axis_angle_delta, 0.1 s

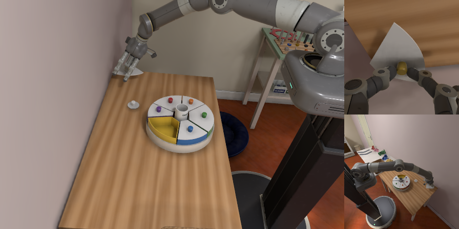R 815 -361 88, 39 -6 -92, 13 99 0, 18, tips 0 -21 176, 30 113 166, 0 20 178, -30 110 168. Camera 493 829 812, 4 -76 -65, -99 -13 9

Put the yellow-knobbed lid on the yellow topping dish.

position: -0.4 2.8 4.3; rotation: 0.11 -0.02 -0.99 2.8; gripper: 0.3; thumb: 0.0 0.2 -0.1; index: 0.0 -0.3 0.2; middle: 0.0 -0.5 -0.1; ring: 0.0 -0.2 0.2
